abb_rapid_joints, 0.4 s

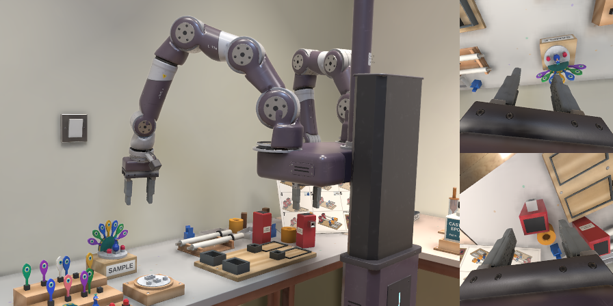R joints 11 29 44 119 -2 -12 8, 275 -229 147, 1 0 -100, 30 95 1, 74. L joints 33 34 24 101 34 17 -84, 416 375 220, 19 -8 -98, 33 94 -1, 52. Torso joints 848. Base. Camera -815 1224 509, 71 -70 -10, -70 -71 2
T_ROB_R: MoveAbsJ [11.2,28.7,44.4,118.7,-1.7,-12.2,7.9], vmax, fine, tool0;
T_ROB_R: g_MoveTo 74.0;
T_ROB_L: MoveAbsJ [33.0,33.7,24.1,100.7,33.8,17.4,-84.5], vmax, fine, tool0;
T_ROB_L: g_MoveTo 52.4;
Set_torso [847.9];
Set_base [0.0,0.0,0.0];

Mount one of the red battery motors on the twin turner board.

T_ROB_R: MoveAbsJ [11.4,29.6,44.8,118.0,-0.9,-12.8,7.1], vmax, fine, tool0;
T_ROB_L: MoveAbsJ [33.2,33.8,24.5,100.4,34.2,17.0,-85.4], vmax, fine, tool0;
Set_base [0.1,0.1,0.0];
